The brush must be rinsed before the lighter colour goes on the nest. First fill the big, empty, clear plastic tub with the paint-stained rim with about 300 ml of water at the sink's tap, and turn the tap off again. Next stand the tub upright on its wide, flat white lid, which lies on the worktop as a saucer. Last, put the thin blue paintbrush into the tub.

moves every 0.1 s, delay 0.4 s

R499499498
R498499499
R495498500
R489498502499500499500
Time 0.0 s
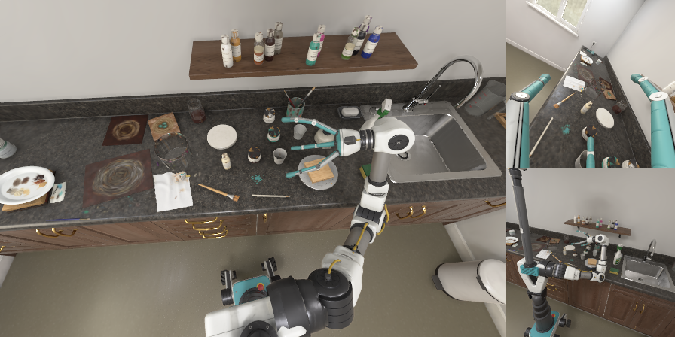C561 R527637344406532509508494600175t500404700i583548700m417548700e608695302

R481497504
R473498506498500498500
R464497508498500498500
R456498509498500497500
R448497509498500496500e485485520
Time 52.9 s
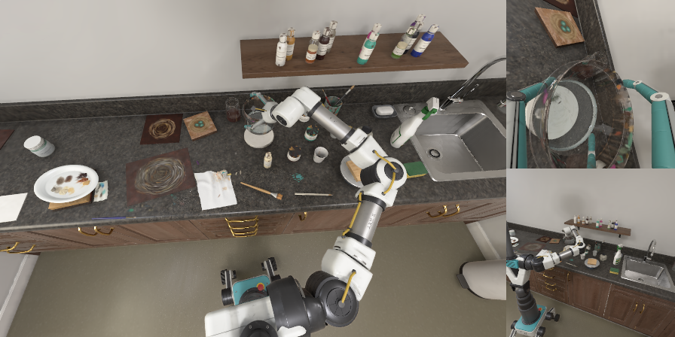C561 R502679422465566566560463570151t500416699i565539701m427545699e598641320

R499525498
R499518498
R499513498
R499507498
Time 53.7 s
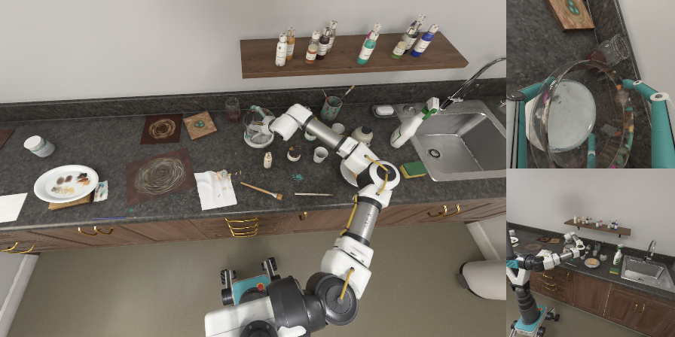C561 R502699423465566566561463570151t500416699i565539701m427545699e598649320

hold
R499500498t501514503i487493502m522483504
Rt501507503i495497502m514488505
Rt500499502i507503501m502496503
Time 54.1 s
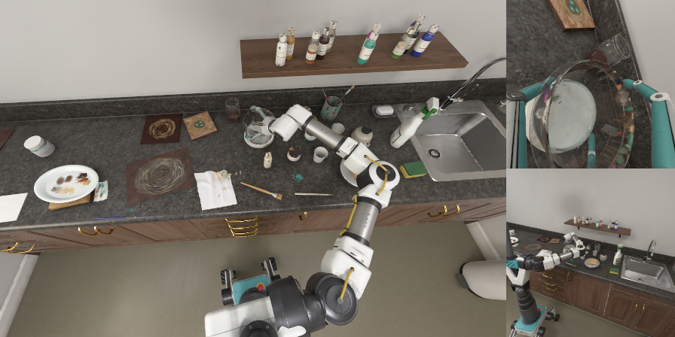C561 R502699423465566566561463570151t500417700i565540701m427545699e598649321

Rt500490500i510504500m493501501
R499500499t500490499i512506499m490502499
Rt500491499i512506498
Rt500496499m496502499
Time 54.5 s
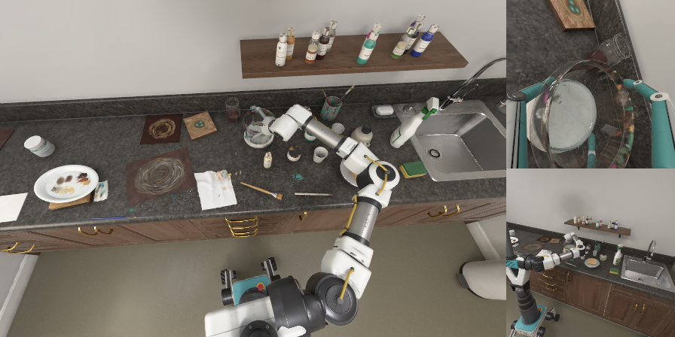C561 R502699423465566566561463570154t500415701i568541702m427546700e598650321

Rm498501500
hold
R500496497
R502491493
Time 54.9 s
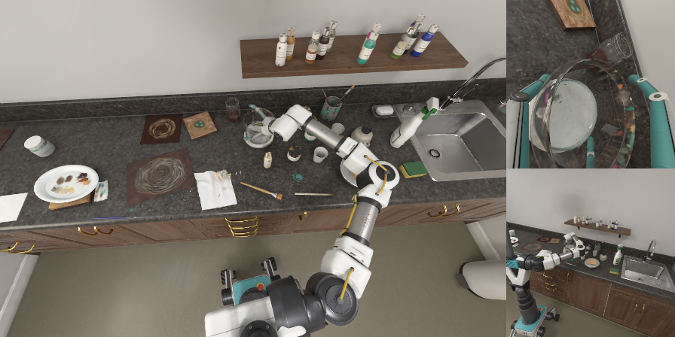C561 R502700423465567566561463570175t500404700i582547700m417548699e598650321

R505484486m501499500
R510475478m501499500
R513467472
R517461467
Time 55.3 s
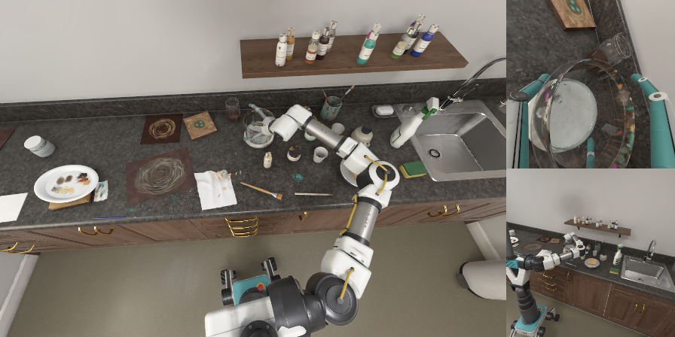C561 R502700423465567566561463570175t500404699i584548700m415549699e598650321

R517458464
R517456462
R514456461e522486479
R508456459e518484481
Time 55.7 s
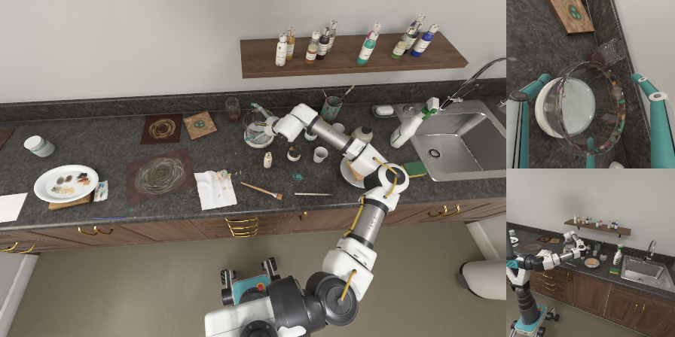C561 R505692417465566566561463570175t500404699i584548700m416548699e602647318

R502457460
R496460461
R494467467
R493475474
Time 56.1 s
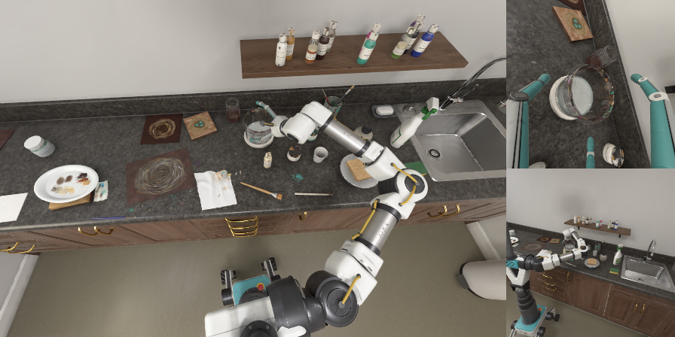C561 R511678405465566566561463570175t500404699i584548700m416548699e610643311

R495483482
hold
hold
hold
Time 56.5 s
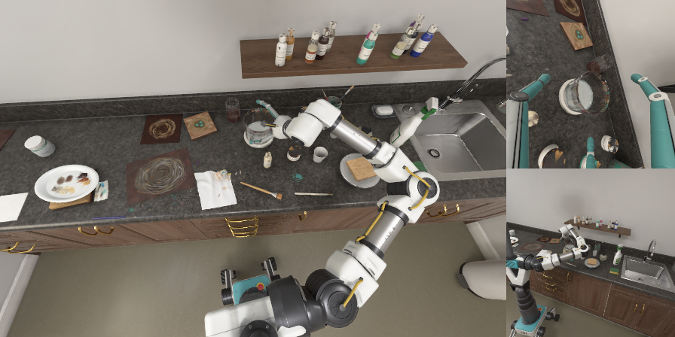C561 R510666394465566566561463570175t500404699i584548700m416548699e613638307

hold
B500502500
B501509500
B503520500
B505533500
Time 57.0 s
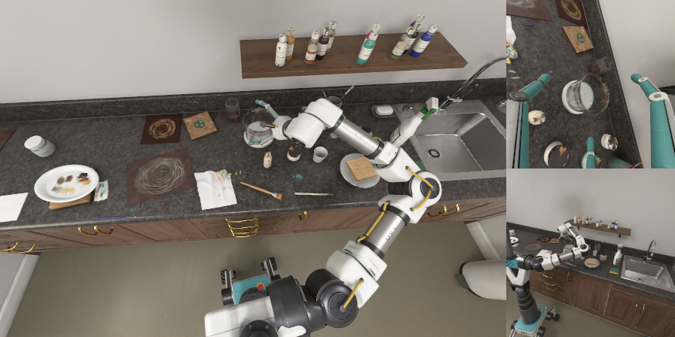C561 R510663390465566566561463570175t500404699i584548700m416548699e613636307

B506544500
B507553500
B508559500
B509564500
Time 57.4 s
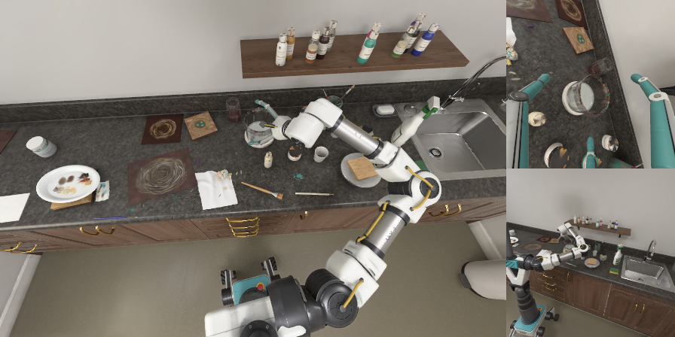C561 R508663390465566566561463570175t500404699i584548700m416548699e609636307

B509567500
B510569499
R501499499 B510569499
B509568500
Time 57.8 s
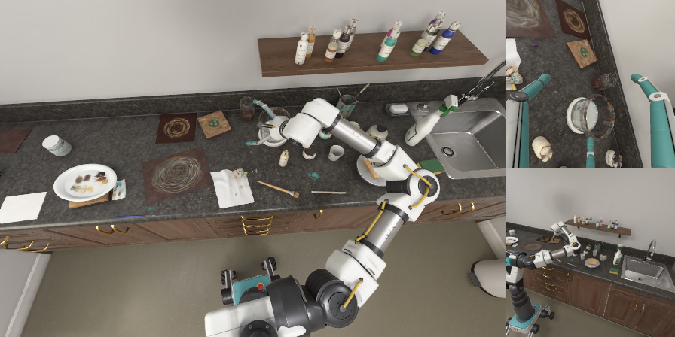C561 R507663390465566566561463570175t500404699i584548700m416548699e606636307

B508564500
B508559500
B508552500
B506543500
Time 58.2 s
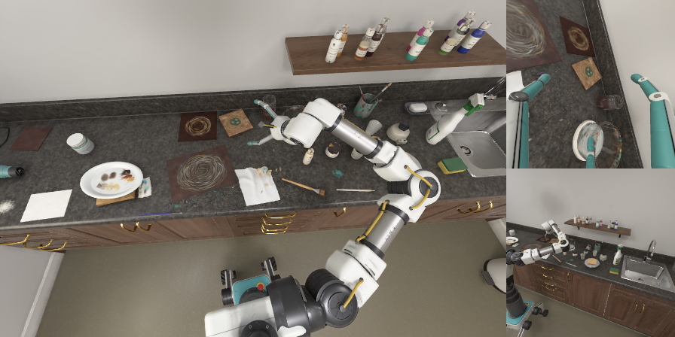C561 R508663390465567566561463570175t500404699i584548700m416548699e611636307

B504533500
B503522500
B502511500
hold
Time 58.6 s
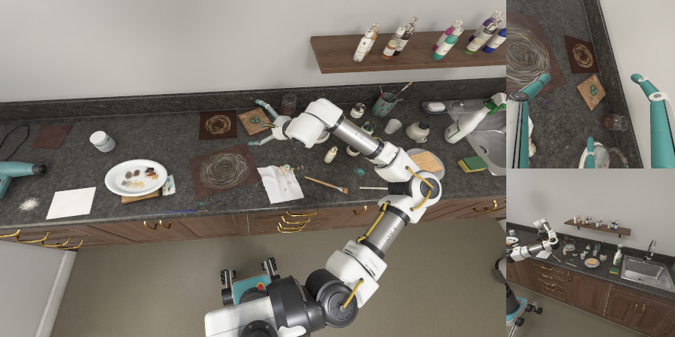C561 R510663391465567566561462570175t500404699i584548700m416548699e614637307

hold
hold
hold
hold
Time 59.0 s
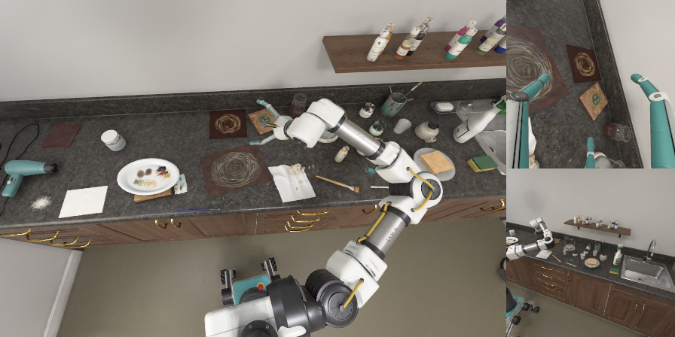C561 R512663391465567566561462570175t500404699i584548700m416548699e617637307

hold
hold
hold
hold
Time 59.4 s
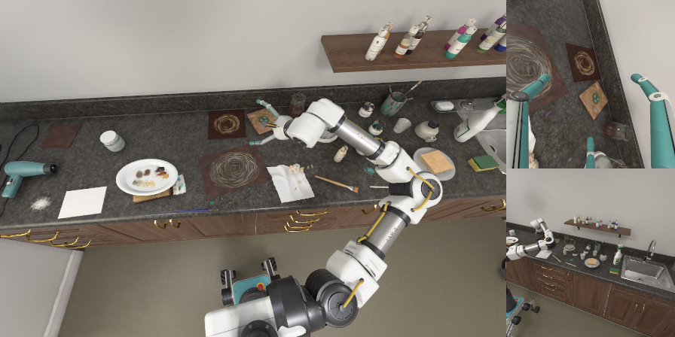C561 R510664391465566566561463570175t500404699i584548700m416548699e613637306

R494500494499499498500t500502500i499499500m501500500
R487502488498498497500t500507500i494497500m506497500
R475505479496497494500t500512500i490494500m510494500
R466508471494496491500t500512500i491495500m510494500
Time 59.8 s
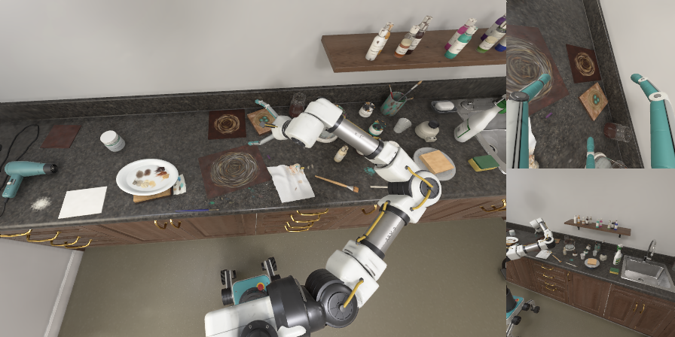C561 R509663390465567566561463570175t500404699i584548700m416548699e613636307

R457510464492494489500t500512500i491495499m510494500
R451512459491493487500t500512500i491495500m510494500
R449513456490492487500t500512500i491495500m510494500e454479525
R447514455489491487500t500512500i490494500m510494500
